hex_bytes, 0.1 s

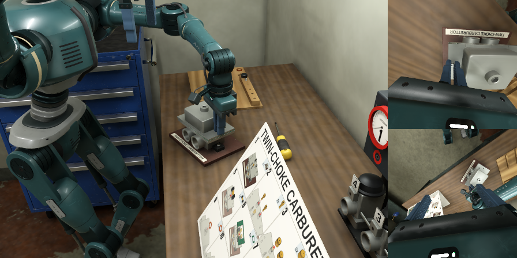R -130 263 842, 0 100 0, 26 0 96, 110. L 42 584 907, -2 100 5, -40 -5 91, 8. Base. Camera 674, -3 54 84, 100 5 0

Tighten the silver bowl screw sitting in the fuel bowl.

80080080080080080000080080180080B7FCA70FFF800800800
